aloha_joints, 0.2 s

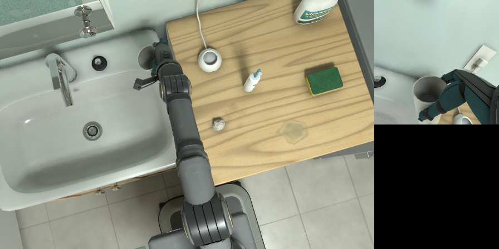R joints -7 32 -9 87 15 17 15, 649 31 973, 16 29 -94, 93 -35 6, 62, tips 13 1 106, 17 77 107, 4 73 106. Torso joints 535. Camera 308 26 2039, 13 -3 -99, -27 -96 -1
[-0.121, 0.562, -0.153, 1.523, 0.270, 0.304, 0.264, 0.76, 0.013, 0.001, 0.106, 0.017, 0.077, 0.107, 0.004, 0.073, 0.106, 0.535]

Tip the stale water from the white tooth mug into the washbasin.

[-0.480, 0.590, -0.430, 1.595, 0.079, 0.300, 0.478, 0.57, 0.014, 0.029, 0.106, 0.017, 0.062, 0.108, 0.004, 0.060, 0.104, 0.535]
